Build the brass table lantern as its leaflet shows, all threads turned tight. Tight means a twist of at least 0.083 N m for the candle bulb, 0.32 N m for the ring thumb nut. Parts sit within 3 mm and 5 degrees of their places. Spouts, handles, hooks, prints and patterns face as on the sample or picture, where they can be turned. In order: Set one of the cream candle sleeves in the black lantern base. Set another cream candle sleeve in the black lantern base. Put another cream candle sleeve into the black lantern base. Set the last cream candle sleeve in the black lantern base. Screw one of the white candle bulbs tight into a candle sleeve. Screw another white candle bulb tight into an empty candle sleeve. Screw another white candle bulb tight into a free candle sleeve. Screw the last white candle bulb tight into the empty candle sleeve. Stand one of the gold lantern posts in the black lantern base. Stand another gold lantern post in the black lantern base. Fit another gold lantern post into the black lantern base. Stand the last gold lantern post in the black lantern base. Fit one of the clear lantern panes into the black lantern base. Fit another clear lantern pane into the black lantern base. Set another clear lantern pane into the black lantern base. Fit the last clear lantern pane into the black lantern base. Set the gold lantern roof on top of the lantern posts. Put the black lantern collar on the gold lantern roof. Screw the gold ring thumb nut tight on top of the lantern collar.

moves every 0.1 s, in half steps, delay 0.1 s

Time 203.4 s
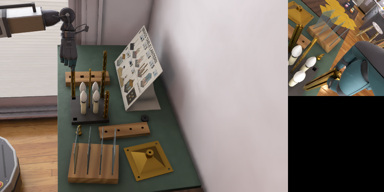C543 R451718512498600500523501403000t515534622i516562622m507533570r492529565l483531557e418670532

R527522403
R521530424498502500500
R516536446
R511534467
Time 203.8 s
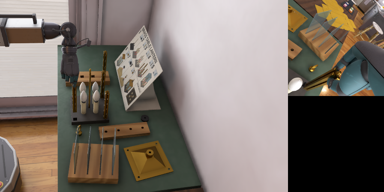C543 R456725495498600500521501402000t515534622i516562622m507533570r493529565l483531557e422675518

R507530483
R505524495
R502520500
R500512502
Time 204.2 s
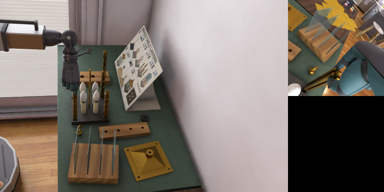C543 R456730492499600500521500402000t515534622i516562622m507533570r493529565l483531557e423680516

hold
hold
R502500500
hold
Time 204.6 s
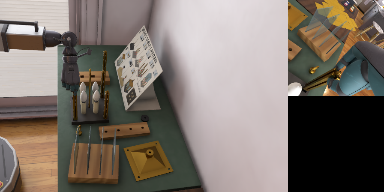C543 R456731492499600500521500402000t515534622i516562622m507533570r493529565l483531557e422681516

hold
R502500502
hold
hold
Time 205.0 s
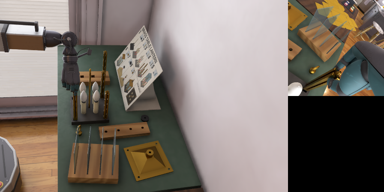C543 R456731493499600500521500402000t515534622i516562622m507533570r493529565l483531557e423681516

hold
hold
R500502500
R500502502
R500502502
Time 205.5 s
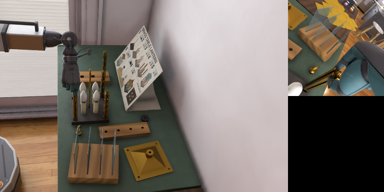C543 R456731493499600500521500402000t515534622i516562622m507533570r493529565l483531557e422681516

R500502502
R500504502
R500504502
R502504502
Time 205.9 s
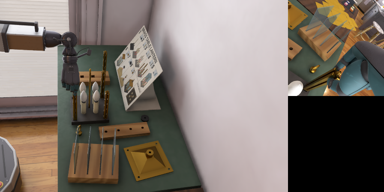C543 R456732493499600500521500402000t515534622i516562622m507533570r493529565l483531557e422682517

R502504500
R502504500t503514495i501491498r499500498
R500506500
R500508500
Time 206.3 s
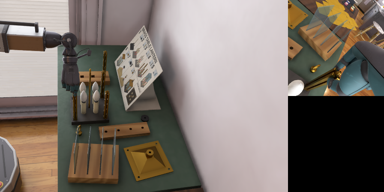C543 R456733493499600500521500402000t516534622i516562622m507533570r492529564l483531557e422683517

R502510498
R502512498
R500510500
R500508500
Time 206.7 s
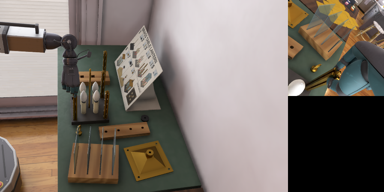C543 R456735493499600500521500402000t516534622i516562622m507533570r492529564l483531557e422685517

R502506500
hold
hold
hold
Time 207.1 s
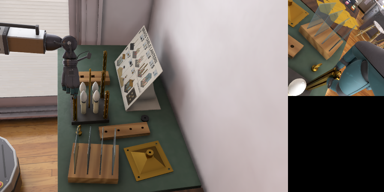C543 R456736493499600500521500402000t516534622i516562622m507533570r492529564l483531557e422685517

R500502500t501507498i501495499r500500499
Rt499500500i500499500r500500501l500500501
Rt500499500i500501500r499500500l499500500
R502498500r500500499l501500500
R502480500t501500499i500501500r500500499l501500500
R502462500t501499499i500501500
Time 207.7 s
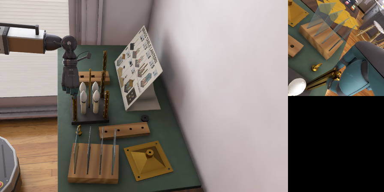C543 R456736493499600500521500402001t516532622i516563622m507533570r492529565l483531557e422684517

R502456502t500495500i499505501m500500501r500500501l500500501
R501454506500496500500t499492500i499509500m500502505r500501505l500500502
R502450525500484500500t499493500m500501510r500501506l500500508
R507444548500472500500i500504500m500502512r499502509l500500510
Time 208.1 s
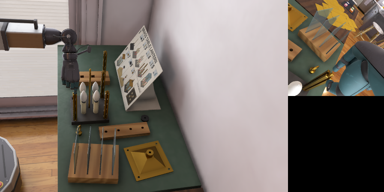C543 R456726495499600500524500403011t516526622i515570623m507534573r492529568l483531558e421675518

R510436568500460500500r499501504l500500507
R512432585500450500500m500502504r500501503l500502506
R518438596500446500500m499501503r500501503
R523452603502446500500
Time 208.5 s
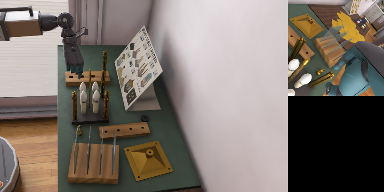C543 R458711511499600499554500416015t515524622i515572623m507536583r492531575l482531567e416663529

R530472608502446500500m500501502r500500502l500501502
R538488613502444498500m500501502l500500502
R544504614502444498500
R546514614502444500500m500500501
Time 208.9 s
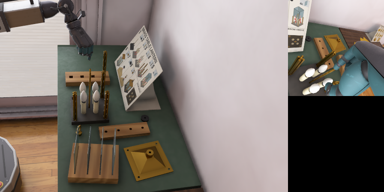C543 R465706535499600499584500446016t515523622i515572623m506536586r492531578l482532570e417660542

R546522612502444500500
R544528610502444498500
R545532608502444498500
R545538604502446500500
